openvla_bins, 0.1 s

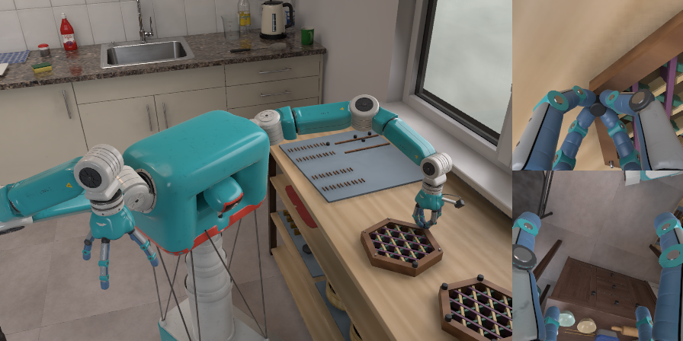R -276 179 950, 3 86 51, 99 6 -15, 126, tips 0 -73 123, 72 0 123, 0 72 123, -72 0 123. L 542 170 1497, 3 87 50, 18 49 -86, 10, tips 0 12 122, 12 0 122, 0 -11 122, -12 0 122. Base. Camera 974, -3 -86 -51

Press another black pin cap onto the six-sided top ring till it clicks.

128 128 128 128 128 128 255 128 128 128 128 128 128 128 128 128 128 128 128 128 129 128 128 128 128 0 128 128 128 128 128 128 128 128 128 128 128 128 128 128 128
